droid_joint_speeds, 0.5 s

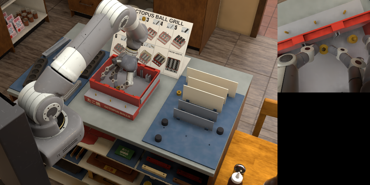R joints 6 58 19 86 -33 78 -85, 536 94 922, -48 4 -88, 18 98 -6, 18, tips 0 -22 176, 30 94 176, 0 19 178, -30 95 176. Torso joints 884. Base. Camera -349 -769 2146, 53 45 -72, 63 -77 -1

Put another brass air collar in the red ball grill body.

[-0.01, 0.08, -0.01, -0.03, 0.00, -0.06, 0.02, 0.98, 0.000, 0.000, 0.000, 0.000, 0.000, 0.000, 0.000, 0.000, 0.000, 0.000, 0.000, 0.000, 0.000, 0.000, 0.000, 0.000]
